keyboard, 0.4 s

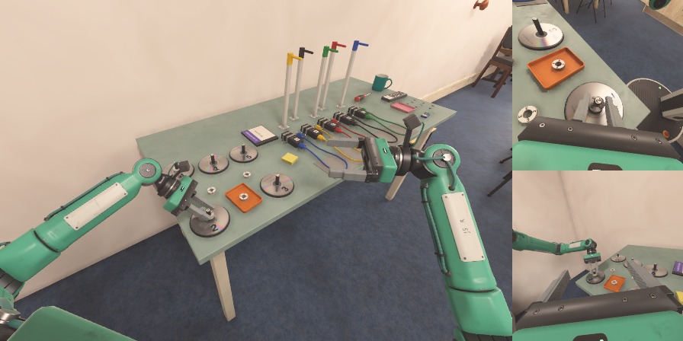R 183 321 429, -98 7 20, 20 -2 98, 110. L -147 543 443, 74 66 -12, -16 -1 -99, 29. Camera 584, 0 65 76, 100 0 0

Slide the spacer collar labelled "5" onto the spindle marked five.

L> d6 r46 w19 q2 x10
